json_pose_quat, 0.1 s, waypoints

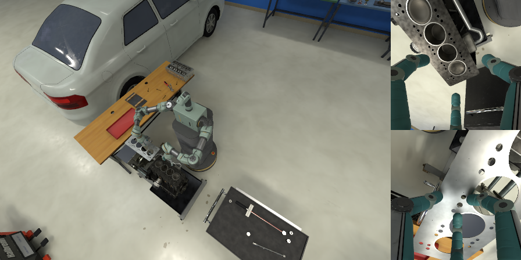R 452 -350 958, 0 0 -100, 100 0 0, 41, tips 0 -33 145, 22 16 144, -21 16 144. L 459 26 993, 18 0 -98, -98 0 -18, 94, tips 0 55 147, 48 -28 146, -48 -27 146. Base. Camera 684 645 2515, -36 -34 -87, -57 82 -9
{"right": {"position": [0.452, -0.350, 0.958], "rotation": [0.002, -0.708, -0.706, -0.002], "gripper": 0.041, "thumb": [0.000, -0.033, 0.145], "index": [0.022, 0.016, 0.144], "middle": [-0.021, 0.016, 0.144]}, "left": {"position": [0.459, 0.026, 0.993], "rotation": [0.063, -0.705, 0.704, -0.062], "gripper": 0.094, "thumb": [0.000, 0.055, 0.147], "index": [0.048, -0.028, 0.146], "middle": [-0.048, -0.027, 0.146]}, "base": [0.000, 0.000, 0.000]}

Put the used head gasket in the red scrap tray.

{"right": {"position": [0.453, -0.347, 0.959], "rotation": [-0.002, -0.705, -0.709, -0.001], "gripper": 0.027, "thumb": [0.000, -0.020, 0.141], "index": [0.012, 0.007, 0.139], "middle": [-0.011, 0.007, 0.139]}, "left": {"position": [0.460, 0.028, 0.993], "rotation": [0.058, -0.706, 0.703, -0.062], "middle": [-0.048, -0.028, 0.146]}}
